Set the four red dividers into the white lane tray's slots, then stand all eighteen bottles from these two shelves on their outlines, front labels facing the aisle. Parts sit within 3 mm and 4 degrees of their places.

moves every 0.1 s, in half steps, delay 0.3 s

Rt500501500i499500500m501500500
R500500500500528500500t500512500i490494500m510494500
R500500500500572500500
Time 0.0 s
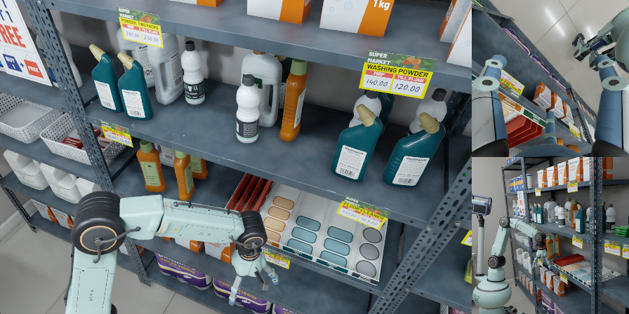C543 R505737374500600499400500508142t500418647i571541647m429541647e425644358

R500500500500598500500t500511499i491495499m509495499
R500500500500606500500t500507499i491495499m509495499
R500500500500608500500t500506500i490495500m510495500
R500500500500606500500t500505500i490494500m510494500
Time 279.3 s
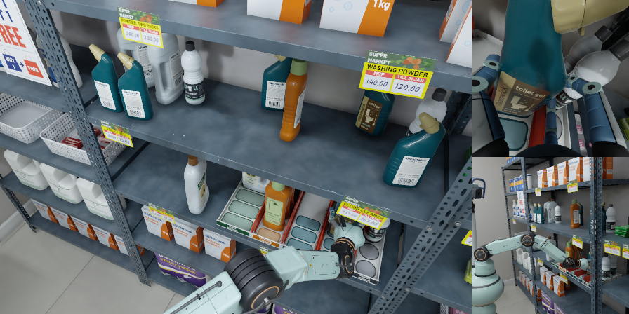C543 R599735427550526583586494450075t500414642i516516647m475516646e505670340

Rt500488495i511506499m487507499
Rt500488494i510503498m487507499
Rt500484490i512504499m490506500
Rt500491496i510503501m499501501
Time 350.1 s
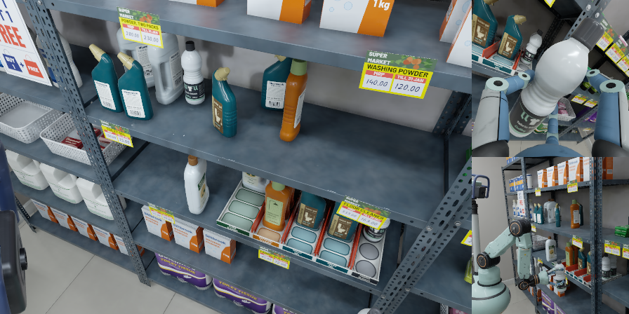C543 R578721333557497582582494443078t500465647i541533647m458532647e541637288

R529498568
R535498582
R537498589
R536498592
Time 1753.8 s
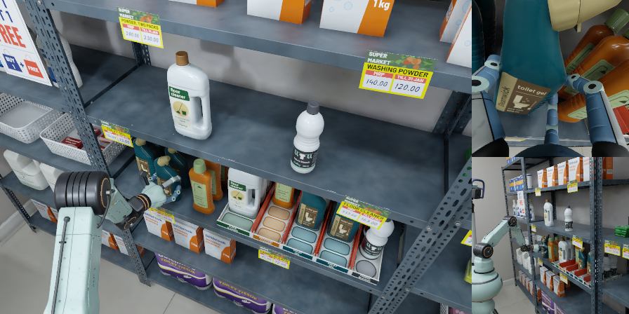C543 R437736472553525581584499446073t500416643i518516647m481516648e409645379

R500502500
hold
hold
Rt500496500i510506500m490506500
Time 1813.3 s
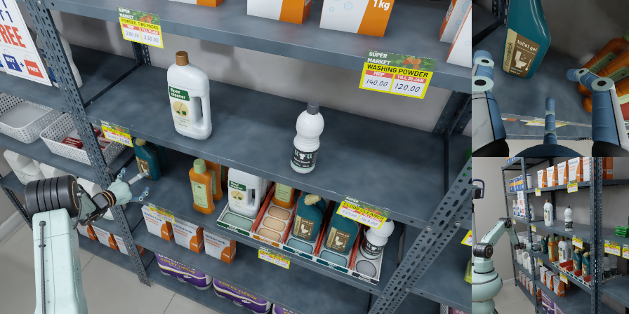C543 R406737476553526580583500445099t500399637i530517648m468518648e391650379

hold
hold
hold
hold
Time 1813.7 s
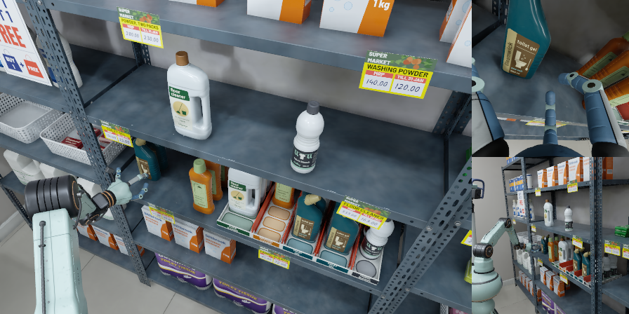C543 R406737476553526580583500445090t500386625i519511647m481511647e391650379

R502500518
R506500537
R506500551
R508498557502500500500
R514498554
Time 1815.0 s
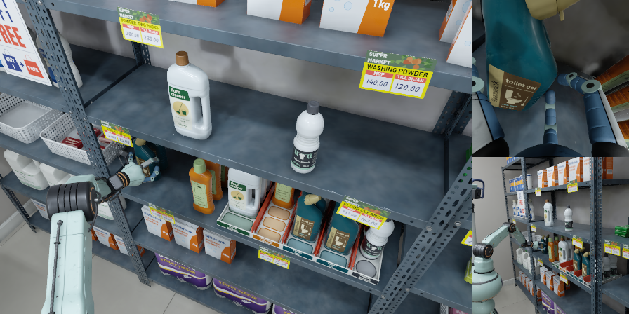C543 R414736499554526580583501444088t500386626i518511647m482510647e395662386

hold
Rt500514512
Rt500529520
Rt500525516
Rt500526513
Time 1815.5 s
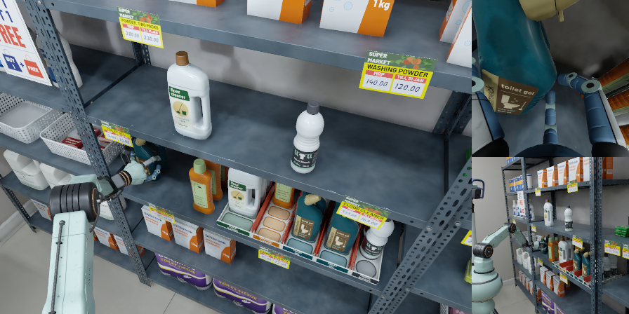C543 R415737500554526580583501444088t500386626i518511647m482510647e396663387

Rt500527509m500496499
Rt500530508i500495498m499491497
Rt500531507i499490497m499485496
Rt500534505i498483495m501481494
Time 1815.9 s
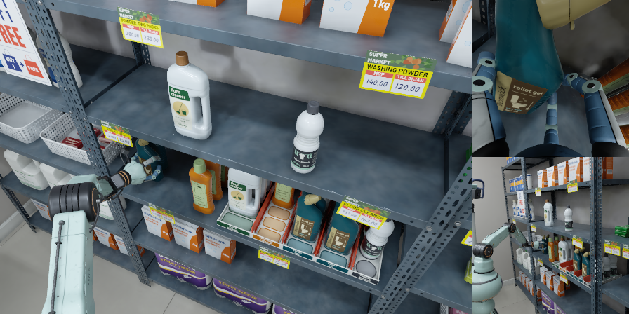C543 R415736500554525580583501444076t500408641i518513647m482515648e396663387

Rt500537505i496480494m505479494
Ri493478492m509477492
hold
hold
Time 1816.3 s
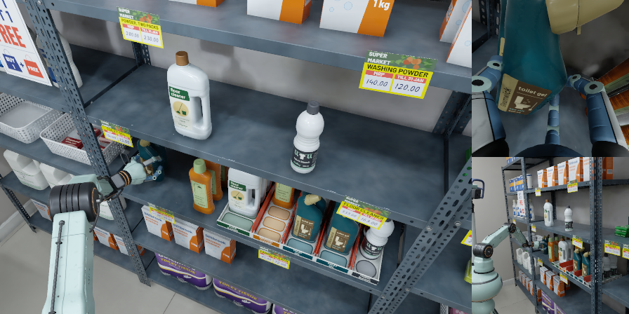C543 R415736500554525580583501444074t500418644i519518647m481519647e396663387

R502498500
R502494500
R500488500
R500480502500500498500
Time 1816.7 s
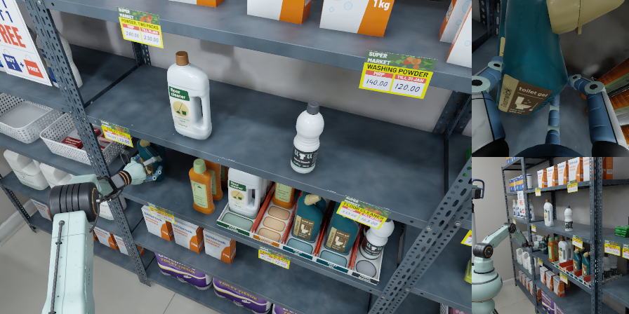C543 R415736500554525580583501444073t500420644i519518647m482520647e396663386

R498470502
R498470500500500500500
R498480498
hold
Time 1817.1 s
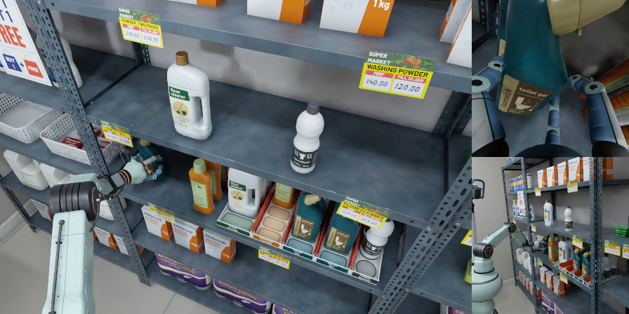C543 R415735500554525580583500444073t500420644i518519647m482520647e396662386

hold
hold
R512496479
R529494457
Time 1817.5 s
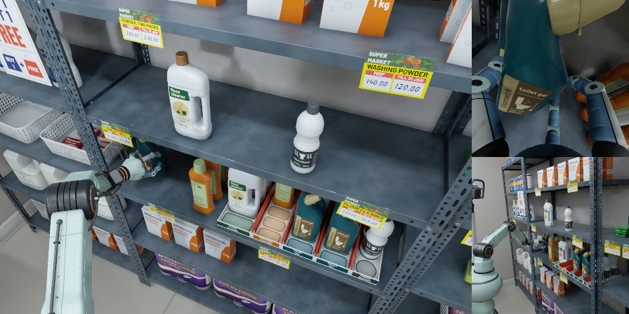C543 R415731500554526580583499444073t500420644i518519647m482520647e397659385

R544494432
R553496417
R560494410
R562494408500500502500
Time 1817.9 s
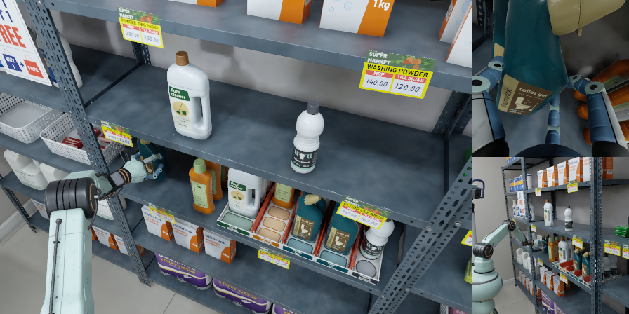C543 R418731496554525580583499444073t500420644i518519647m482520647e398655384

R563496406
R562496408502500500500
R564494410
R568494413500500500500
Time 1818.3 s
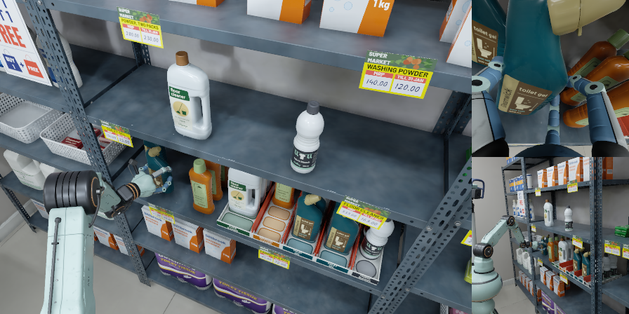C543 R430730476553526581584500445073t500420644i518519647m482520647e405643378

R571496419
R574496430
R584494435
R589494439
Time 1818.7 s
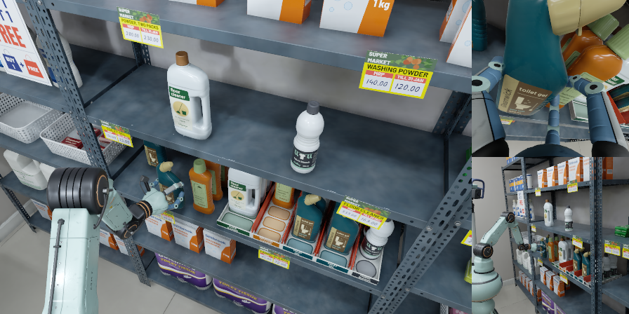C543 R442730459552525581584500446073t500420644i518519647m482520647e414634372

R590494446
R586496451
R579496456
R575496462
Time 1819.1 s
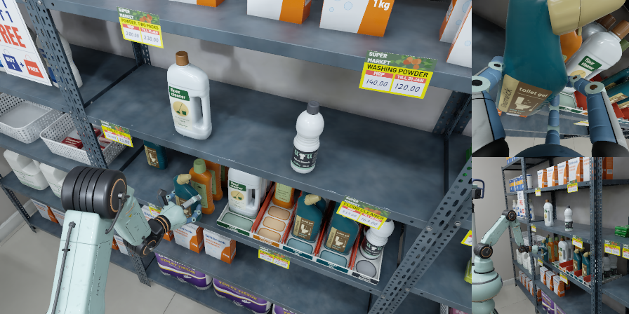C543 R461729442552526581584500446073t500420644i518519647m482520647e426630367

R572498464
R575498462
R577498462
R577496462
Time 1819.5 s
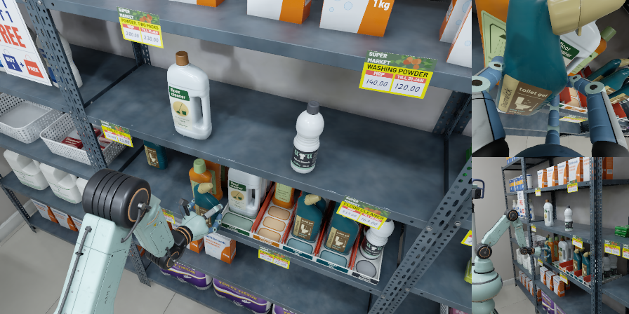C543 R479728432552526581584499446073t500420644i518519647m482520647e438628362

R579498462
R581498461500498500500
R579498462
R579496462
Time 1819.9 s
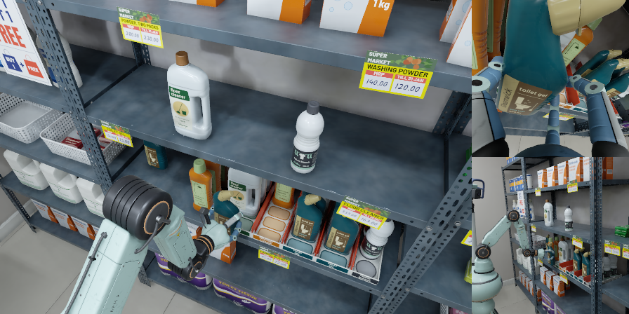C543 R496728423553526581584499446073t500420644i518519647m482520647e450628356

R581498461
R583498459
R585498459502500502500
R587496459
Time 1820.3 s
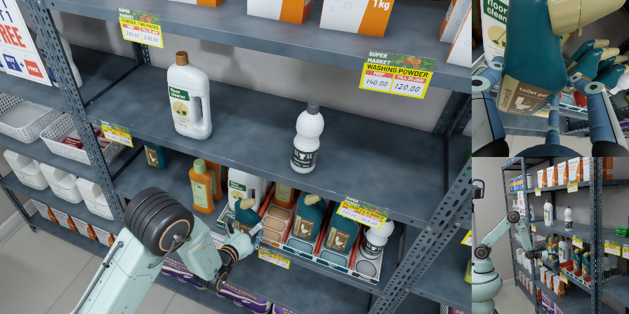C543 R514728415552526582585499447073t500420644i518519647m482520647e461630348

R585498459
R585498457
R589496457500500500500
R591496458
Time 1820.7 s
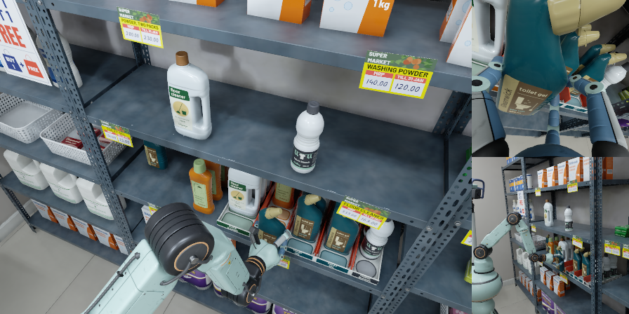C543 R533728406551526582585499447073t500420644i518519647m482520647e471632340

R591496460
R590496464
R584494471
R578492482
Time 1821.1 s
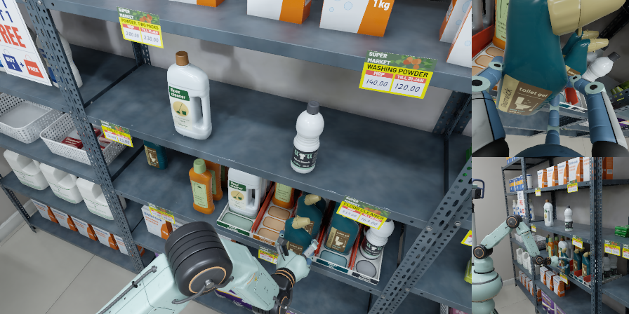C543 R552728397551526582585499447073t500420644i518519647m482520647e480637333

R569492497
R559490512502504500500
R547488529
R538488540
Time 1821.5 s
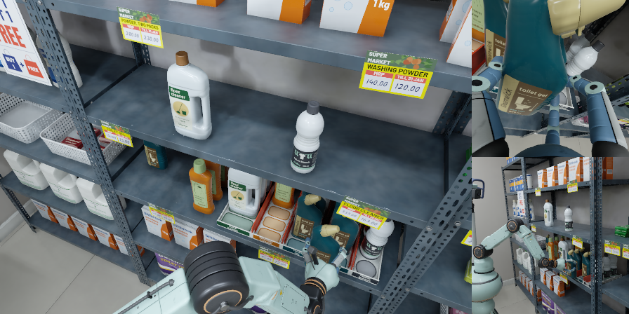C543 R572728390551526582585499447073t500420644i518519647m482520647e487643327

R526500539500502502500
R515512532
R506510517502502500500
hold
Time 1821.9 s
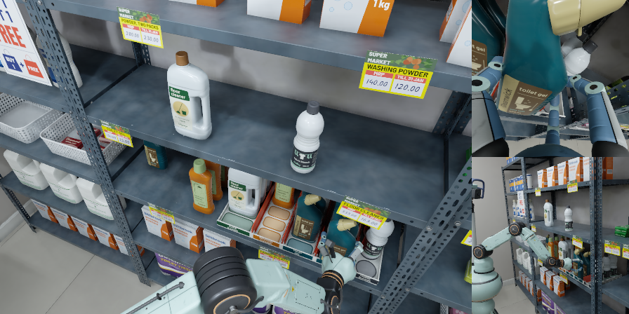C543 R583726396553526581584499446073t500420644i518519647m482520647e490650329

hold
hold
hold
hold
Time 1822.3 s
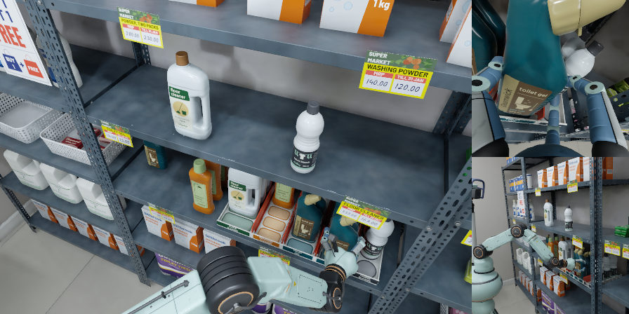C543 R586728400553526580583499445073t500420644i518519647m482520647e491653331

R498498500
hold
hold
R500508500500498500500
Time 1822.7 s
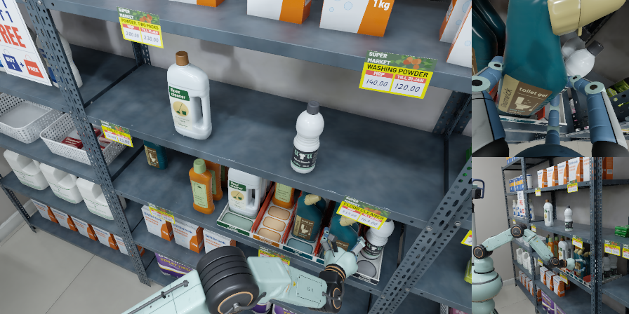C543 R586728400553526580583499445073t500420644i518519647m482520647e491653331

R502520502500496500500
R502524502502496500500
R502522500502496500500
R500520500
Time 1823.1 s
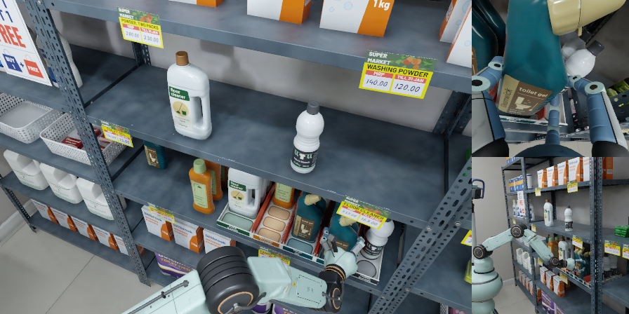C543 R586729400553526581584499445073t500420644i518519647m482520647e492654331

R500516500
R500508500
hold
hold
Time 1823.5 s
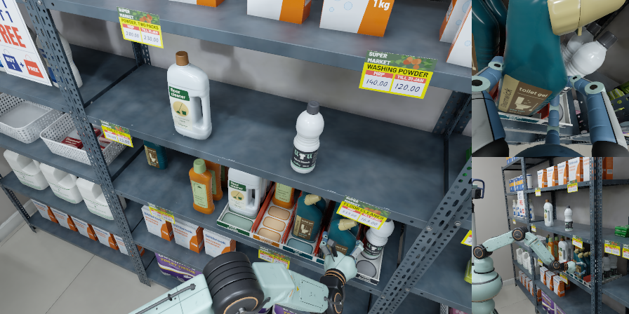C543 R586734400551526582585499448073t500420644i518519647m482520647e494659331

hold
hold
hold
hold
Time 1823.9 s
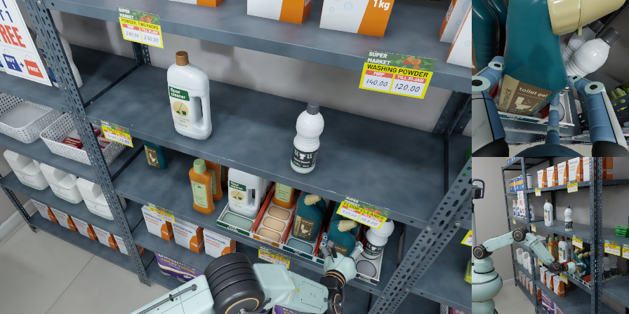C543 R586736400551526582585499448073t500420644i518519647m482520647e495660331

R498500500
R500500502
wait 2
R498500500
hold
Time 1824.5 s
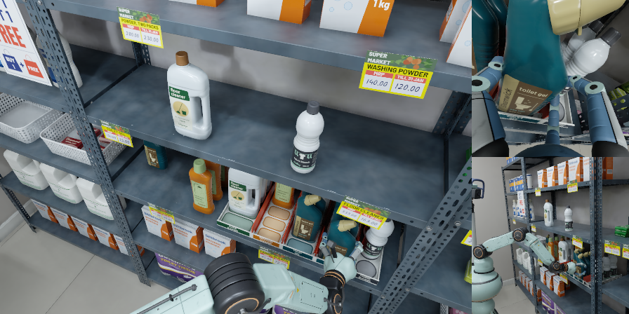C543 R586736401551526582585499448073t500420644i518519647m482520647e495660332

hold
hold
Rt500493499i513508500m487508500
Ri513507500m487507500
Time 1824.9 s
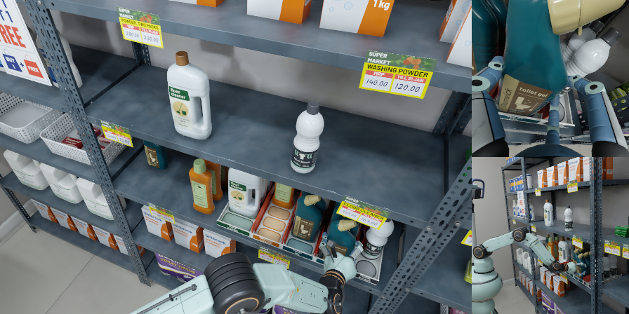C543 R586736401551526582585499448073t500420644i518519647m482520647e495660332

Rt500493499i514506500m486506500
Rt500492497i515507500m485507500
R500502500t500492497i512504499m488503499
Ri508500500m492499500
Rt500495499i503497500m496496500
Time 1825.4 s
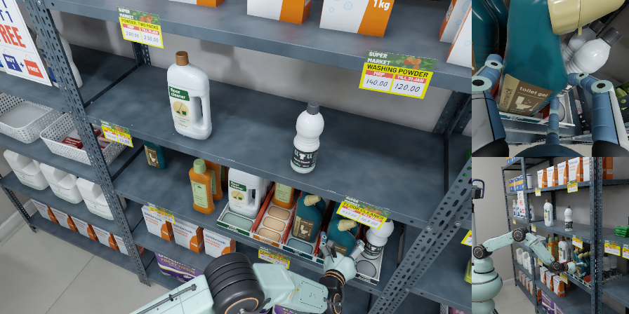C543 R586736401551526582585499448093t500414643i529524647m471526647e494660332

Rt500497499m499496500
Ri500497500m500497500
Rt500502501m500497500
Ri500499500
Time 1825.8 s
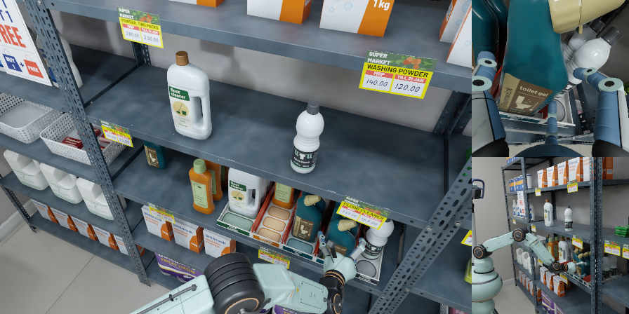C543 R586736401551526582585499448111t500405640i540526647m460527647e495660332

Rt500502501m500499500
R502500500
R504500498
R506500499m500501500
Rt500499499m500501499
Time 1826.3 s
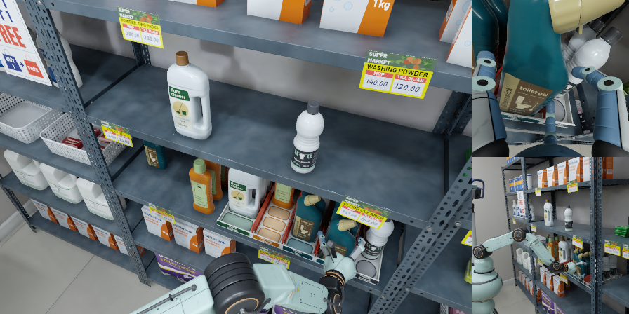C543 R586736401551526582585499448109t500405641i541524647m460523647e495660332

Rm499502499
hold
Rm497502500
Rt500511505i492495500m498500501
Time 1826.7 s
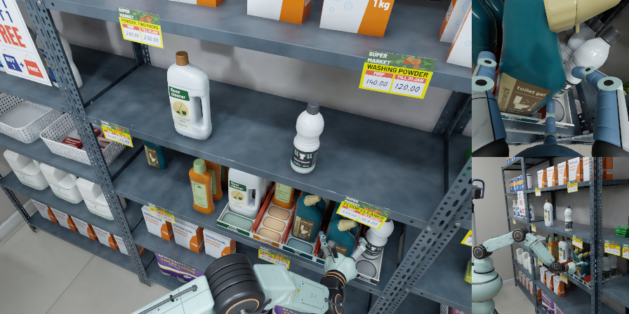C543 R587736400551526582585499448109t500406641i541524647m460523647e495661331

Rt500519506i488492501m502497501
Rt500518505i488493501m510492502
Rt500518502i487493500m509493502
Rt500521501i486492499m511493502
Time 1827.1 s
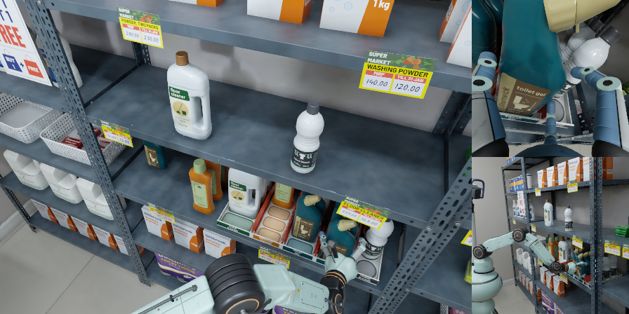C543 R587736400551526582585499448104t500410643i537522647m460525647e495661331

Rt500526501i485491497m512491500
Rt500529503i486490497m513489499
Rt500527505i488488497m512488498
Rt500518507m511488498
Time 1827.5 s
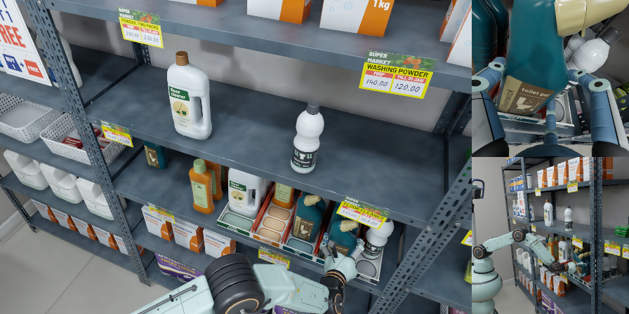C543 R587736401551526582585499448088t500424644i530520650m464523650e495660331

Rt500513507m510487498
hold
hold
hold
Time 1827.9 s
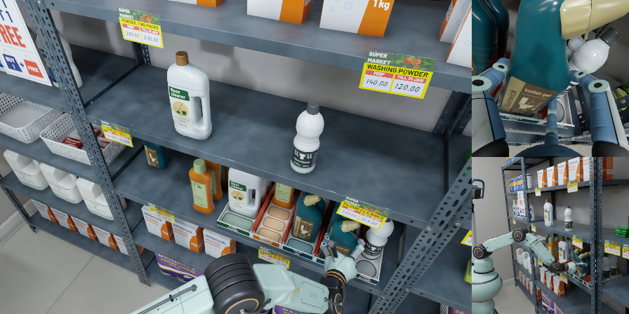C543 R587736401551525582585499448088t500426646i531523650m465525651e495660331

R502496498
R502492498
R502492500
hold
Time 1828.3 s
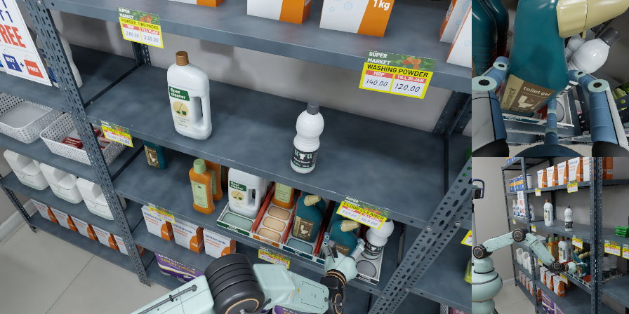C543 R587736401551525582585499448088t500423647i531522651m466524651e495660331

hold
R500496500
Rt500512499
Rt500510498
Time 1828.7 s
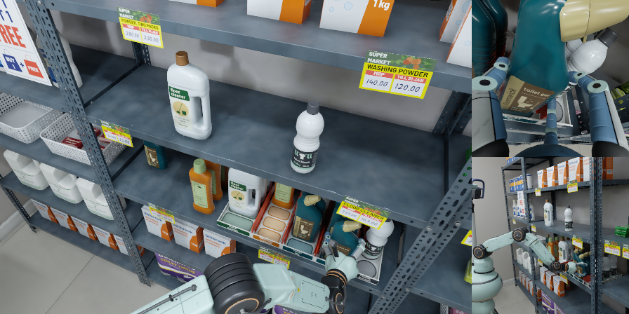C543 R587735400551526582585499448087t500424648i529522650m465523651e495660331

hold
Rt500510500
Rt500511501i492489497m509491498
Rt500512501m508492498
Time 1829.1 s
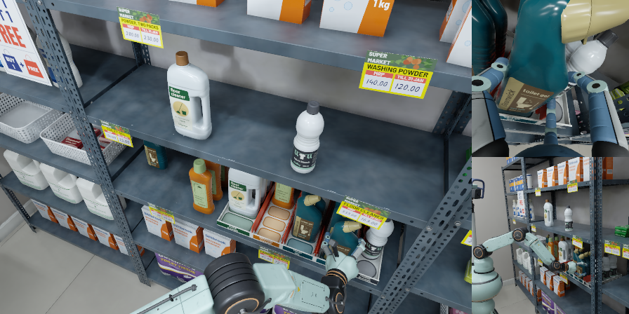C543 R587735401551526582585498448085t500424644i527521650m466522651e494660331

hold
hold
hold
hold
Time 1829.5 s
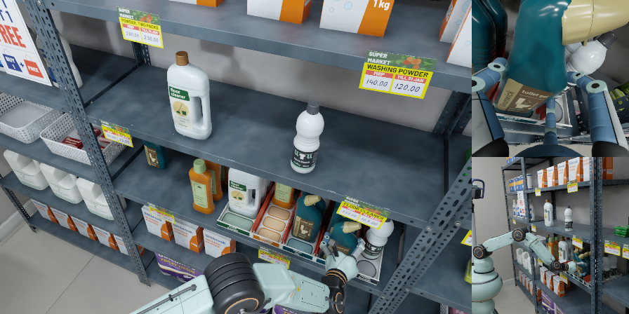C543 R587734401551526582585499448084t500423642i527521650m466520651e494660331

Rt500489497
Rt500487496
Rt500488496
Rt500491498i492496498m503495500
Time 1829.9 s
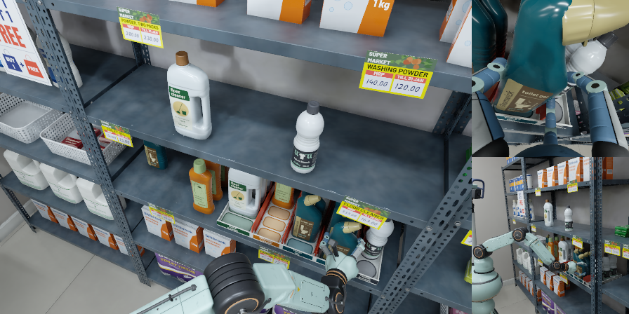C543 R587734401551526582585499448084t500423642i527520650m467520651e494660331

Rt500495499i493495498m506495499
Rt500500502i492495498m507495499
Rt500508503i492495497m508495498
Rt500509503i493495498m506495499
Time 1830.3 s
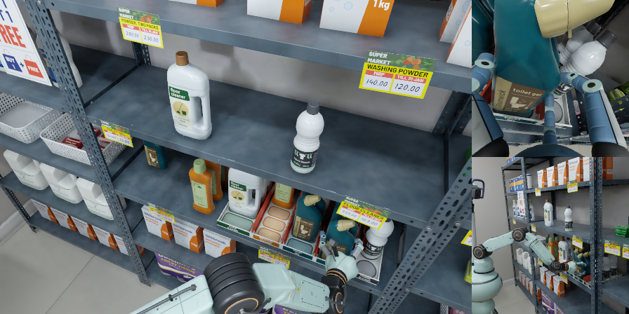C543 R587734401551525582585499448082t500407638i520512648m473513649e494660331

Rt500514503i494494498m505494499
Rt500516503i496494498m504493499
Rt500518503m503493499
Rt500518504i497493498m502493499
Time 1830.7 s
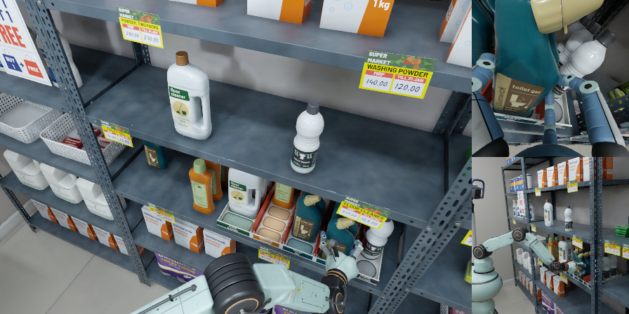C543 R587734400551526582585499447073t500410639i516510648m478511649e495660331

hold
hold
hold
hold
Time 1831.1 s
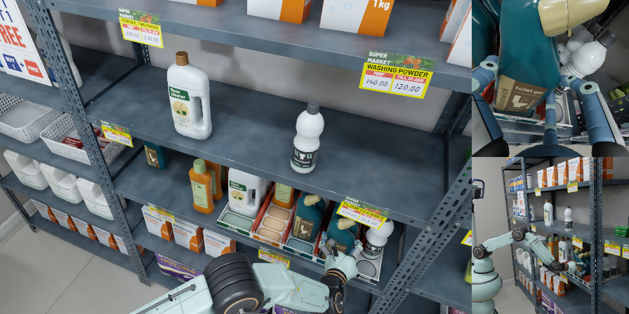C543 R587734401551526582585499448071t500416639i516513649m478514651e494659331

hold
hold
Rt500496501i512507500m486508500
Rt500492498i510506499
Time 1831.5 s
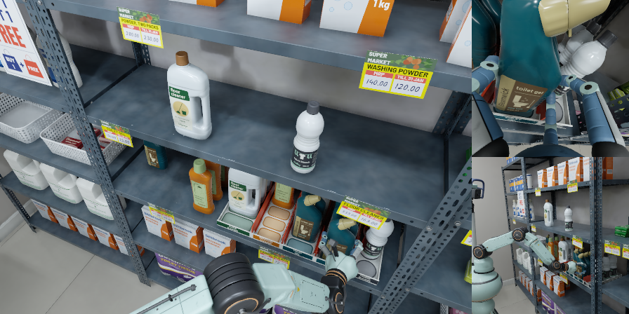C543 R587734401551526582585499448072t500416639i516514649m478514651e494659331

Rt500492498m486508500
Rt500490496i513508500m491506500
Rt500492497i512505500m497502499
Rt500497500i510503499m499500497
